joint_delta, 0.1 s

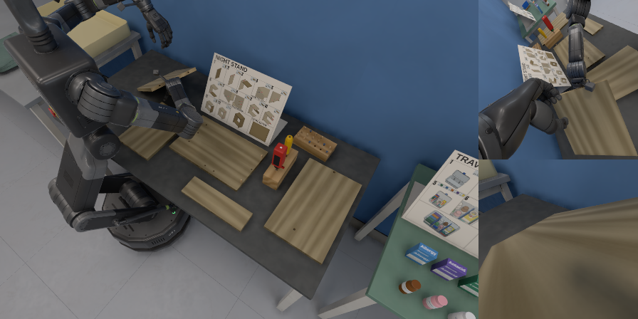R joints 46 14 -81 83 44 -40 58, 401 129 37, -32 45 -84, 90 42 -12, 33, tips 15 14 124, 15 79 125, 6 44 74, -10 40 66, -22 39 60. L joints 76 45 -61 106 95 -83 -21, 428 138 326, -2 13 -99, -19 97 14, 40, tips 15 -19 124, 21 -74 125, 4 -74 125, -12 -75 122, -27 -77 109. Torso joints 326. Base. Camera -107 -928 1050, 40 40 -83, 71 -70 0

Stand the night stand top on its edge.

R511509505525503475508501t500499500i500500500m500499500r500501500l500500499 L503499501500502497502499t500499500i500500500m500500500r500500500l500500500 B500500500
